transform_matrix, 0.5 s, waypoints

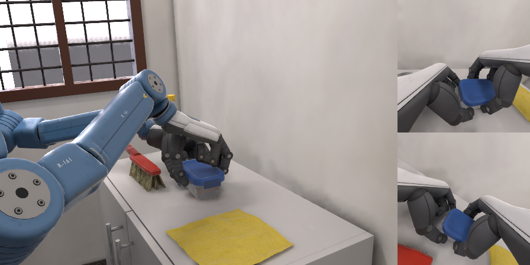R 677 -278 41, 4 -1 -100, 98 -21 4, 66, tips 21 22 176, 34 110 178, 9 109 177, -14 61 79, -31 60 72. L 686 -233 23, -14 -74 -65, -98 19 0, 39, tips 21 -25 176, 21 -107 178, 9 -64 89, -15 -61 80, -31 -59 72. Camera 197 -1049 417, 51 82 -27, 84 -54 -6
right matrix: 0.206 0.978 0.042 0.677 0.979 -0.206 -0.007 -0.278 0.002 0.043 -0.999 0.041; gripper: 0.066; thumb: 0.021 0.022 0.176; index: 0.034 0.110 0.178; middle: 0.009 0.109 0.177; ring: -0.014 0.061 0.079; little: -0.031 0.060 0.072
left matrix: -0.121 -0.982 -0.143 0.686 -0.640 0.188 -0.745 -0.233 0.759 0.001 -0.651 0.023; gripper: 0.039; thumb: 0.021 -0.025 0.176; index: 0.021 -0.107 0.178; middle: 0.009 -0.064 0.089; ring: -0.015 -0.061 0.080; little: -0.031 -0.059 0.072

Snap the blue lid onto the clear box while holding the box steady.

right matrix: 0.204 0.978 0.042 0.677 0.979 -0.204 -0.005 -0.278 0.004 0.042 -0.999 0.041; gripper: 0.089; thumb: 0.021 0.009 0.176; index: 0.034 0.123 0.178; middle: 0.009 0.121 0.178; ring: -0.014 0.057 0.084; little: -0.030 0.056 0.076
left matrix: -0.123 -0.982 -0.146 0.686 -0.640 0.191 -0.744 -0.233 0.759 0.002 -0.651 0.023; gripper: 0.024; thumb: 0.022 -0.044 0.173; index: 0.023 -0.088 0.175; ring: -0.015 -0.061 0.079
